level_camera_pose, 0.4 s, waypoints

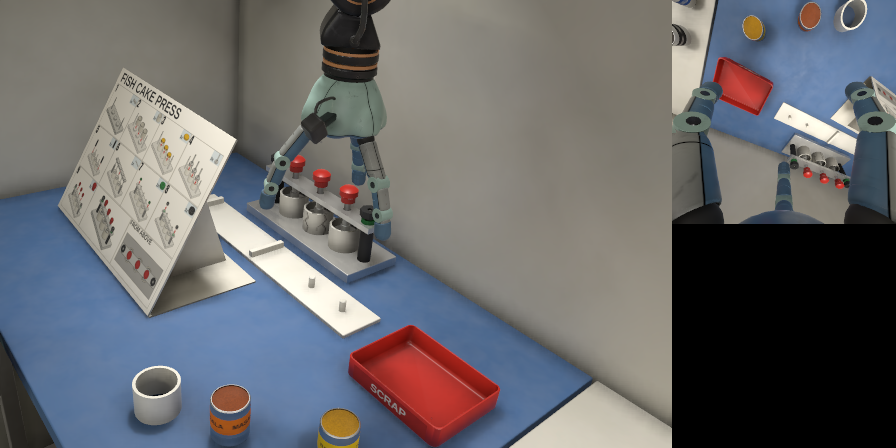R 29 320 664, 0 100 0, -63 0 78, 142, tips 0 -81 147, 70 40 147, -70 40 147. Base. Camera 595, 4 47 88, 100 -9 0
R507580416500600500437500578142t500500500i500500500m500500500 B500500500

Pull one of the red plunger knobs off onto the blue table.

R510586439500600500450500587114t500516499i483490499m517490499 B500501500
